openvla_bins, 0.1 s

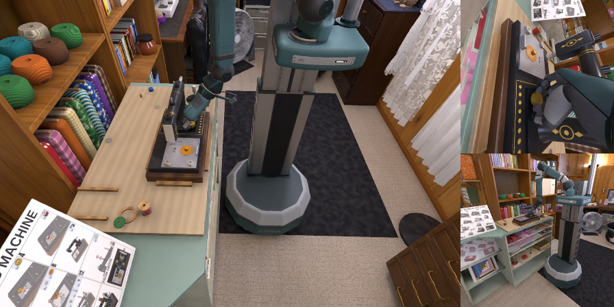R -148 -109 958, -28 44 85, -66 55 -51, 9, tips 11 32 107, 21 65 110, 6 45 70. Base. Camera 1606, 2 -66 -75

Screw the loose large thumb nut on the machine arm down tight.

128 128 128 128 128 128 1 128 128 128 128 128 128 128 128 128 128 128 128
